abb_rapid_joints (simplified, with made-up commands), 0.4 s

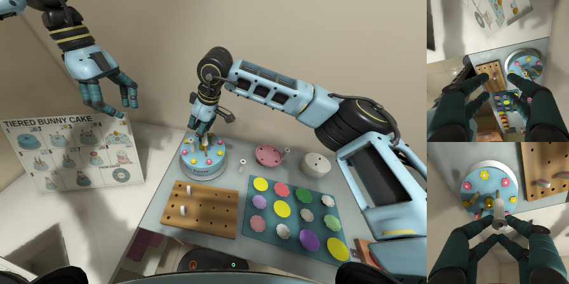R joints 91 15 -77 87 -93 88 101, 493 41 237, 13 22 -97, -87 50 0, 14, tips 19 -13 131, 19 18 131, -19 6 130, -19 -6 130. L joints 144 47 -126 92 -46 96 10, 443 233 362, -8 -16 -98, 89 -46 0, 29, tips 19 23 131, 19 -22 131, -19 -22 131, -19 23 131. Torso joints 682. Base. Camera 132 0 579, 66 -1 -75, -1 -100 0
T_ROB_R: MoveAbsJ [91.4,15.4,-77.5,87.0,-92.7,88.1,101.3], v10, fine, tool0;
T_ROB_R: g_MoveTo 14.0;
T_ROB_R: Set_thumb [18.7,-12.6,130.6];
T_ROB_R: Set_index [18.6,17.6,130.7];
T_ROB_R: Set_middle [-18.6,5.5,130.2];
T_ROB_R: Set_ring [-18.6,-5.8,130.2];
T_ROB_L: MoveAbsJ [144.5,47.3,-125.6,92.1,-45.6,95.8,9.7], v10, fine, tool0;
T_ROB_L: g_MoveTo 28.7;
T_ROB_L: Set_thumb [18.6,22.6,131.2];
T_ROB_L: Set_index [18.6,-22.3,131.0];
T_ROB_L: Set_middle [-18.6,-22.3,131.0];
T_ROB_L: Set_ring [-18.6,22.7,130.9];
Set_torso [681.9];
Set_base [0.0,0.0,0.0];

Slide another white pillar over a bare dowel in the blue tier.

T_ROB_R: MoveAbsJ [90.6,15.9,-77.7,87.3,-93.3,86.9,101.3], v20, fine, tool0;
T_ROB_R: g_MoveTo 0.0;
T_ROB_R: Set_thumb [18.6,-4.7,127.5];
T_ROB_R: Set_index [18.6,4.8,125.7];
T_ROB_R: Set_middle [-18.6,-5.5,124.4];
T_ROB_R: Set_ring [-18.6,5.9,124.4];
T_ROB_L: g_MoveTo 29.2;
T_ROB_L: Set_thumb [18.6,22.8,131.3];
T_ROB_L: Set_index [18.6,-22.7,131.6];
T_ROB_L: Set_middle [-18.6,-22.7,131.6];
T_ROB_L: Set_ring [-18.6,22.8,130.8];
Set_base [-0.2,-0.2,0.0];
